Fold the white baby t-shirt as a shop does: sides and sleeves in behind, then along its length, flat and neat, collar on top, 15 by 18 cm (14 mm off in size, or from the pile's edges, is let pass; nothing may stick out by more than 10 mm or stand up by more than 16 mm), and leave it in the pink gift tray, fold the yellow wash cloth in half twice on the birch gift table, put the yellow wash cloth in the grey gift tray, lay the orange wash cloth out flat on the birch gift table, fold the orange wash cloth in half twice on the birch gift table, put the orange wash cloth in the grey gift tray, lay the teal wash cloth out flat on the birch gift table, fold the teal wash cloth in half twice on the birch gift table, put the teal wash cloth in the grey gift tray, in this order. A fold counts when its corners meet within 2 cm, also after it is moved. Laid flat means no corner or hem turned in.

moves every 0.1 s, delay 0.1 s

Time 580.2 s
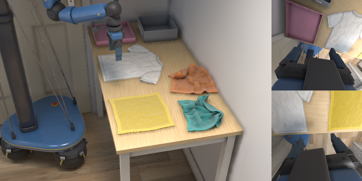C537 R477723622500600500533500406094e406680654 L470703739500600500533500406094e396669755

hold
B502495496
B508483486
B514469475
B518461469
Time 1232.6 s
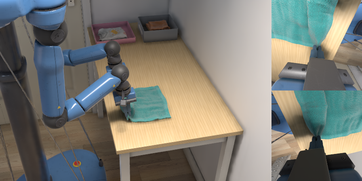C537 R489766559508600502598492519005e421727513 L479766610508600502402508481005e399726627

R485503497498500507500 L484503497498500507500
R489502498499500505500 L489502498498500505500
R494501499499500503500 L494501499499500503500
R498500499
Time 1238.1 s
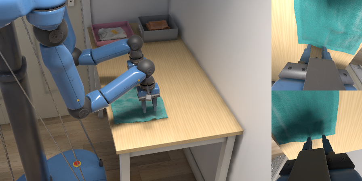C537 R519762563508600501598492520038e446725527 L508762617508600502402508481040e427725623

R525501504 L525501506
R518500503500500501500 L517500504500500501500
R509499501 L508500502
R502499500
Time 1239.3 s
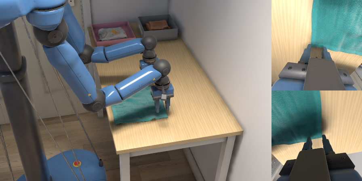C537 R531764565504600501598496520038e458722532 L520764620504600501402504481040e439722623

R501517500 L501517499
R500516501500500501500 L500516499
R499513500 L499513500
R499509500 L499509500
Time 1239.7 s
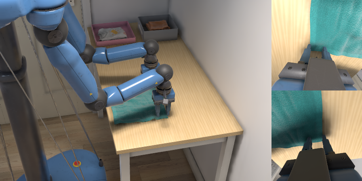C537 R531771565500600500598500520038e459721532 L520771619500600500402500481040e440722623

L500504500500500500497
R500503500 L500503500500500501508
hold
hold
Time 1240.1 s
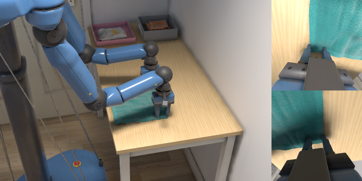C537 R531773565500600500598500520038e459721532 L520773619500600500402500481037e441721623

hold
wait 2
R500503500500500500497 L499503500500500500497
hold
hold
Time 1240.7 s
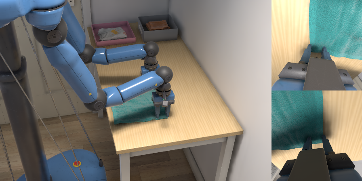C537 R531773565500600500598500520038e459721532 L520773619500600500402500481037e441721623

R500503500500500500508 L500503500500500500497
R500503500500500500497
L500503501500500500497
hold
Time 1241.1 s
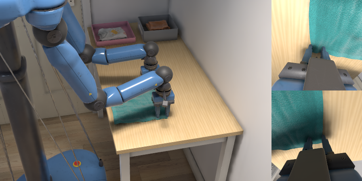C537 R531773565500600500598500520036e459721532 L520773619500600500402500481029e440722623

L500503500500499500497
R500503500500500500497
L500503501500500501497
R500503500500500500497
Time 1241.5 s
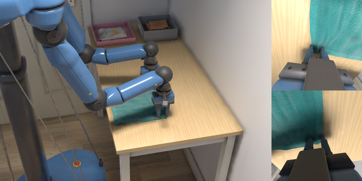C537 R531773565500600500598500520029e459721532 L520773619500600500402500480023e440722623

L500503500500500500497
R500503500500500500497
L500503500500500500497
R501503500500500500497
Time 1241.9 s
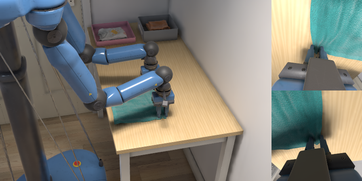C537 R531773565500600500598500520024e459721532 L520773619500600500402500480018e441722623

L500503500500500500497
R500503500500500500497
L500503501500500501497
R500503500500500500497
